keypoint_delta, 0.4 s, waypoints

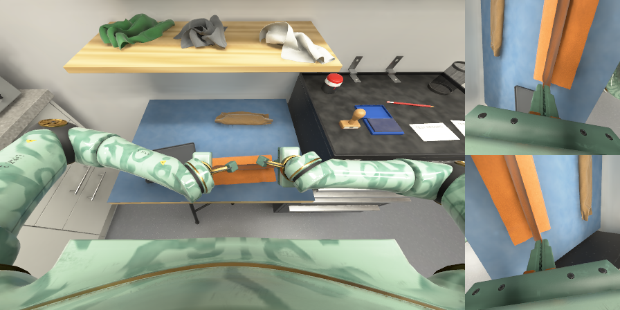R 159 475 263, -1 83 56, -1 -56 83, 2. L -83 476 245, 0 83 56, 0 56 -83, 2. Base. Head 0 58. Camera 1381, 0 85 53, 100 0 0

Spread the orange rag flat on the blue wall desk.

R500522479501489517501492509 L501522479501488519501491510 B500500500
